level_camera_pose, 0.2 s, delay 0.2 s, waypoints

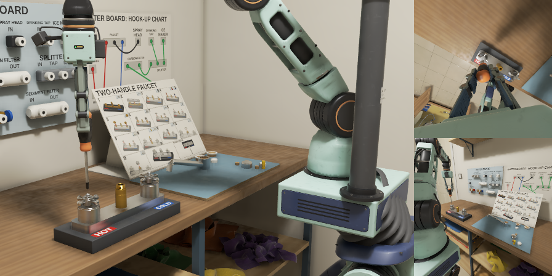R -257 198 1076, 0 100 0, -20 0 98, 31. Base. Camera 467, 0 21 98, 100 -1 0
R436550519500600500480500598031 B500500500

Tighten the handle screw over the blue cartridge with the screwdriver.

R441545526500600500443500582000 B501500500
